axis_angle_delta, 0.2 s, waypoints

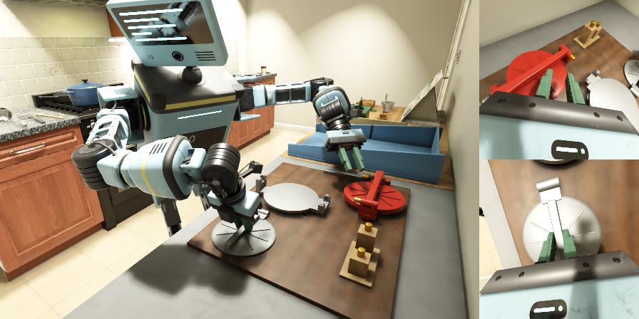R 594 -99 37, -15 34 -93, 91 41 0, 16. L 635 258 114, 74 -36 -57, -44 -90 -1, 27. Base. Camera 1063 -402 452, -78 49 -39, 54 84 -3

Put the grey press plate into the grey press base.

right position: 0.0 0.0 1.8; rotation: 0.23 -0.42 0.88 1.1; gripper: 0.0
left position: 0.0 0.0 0.0
base: 0.0 0.0 0.0
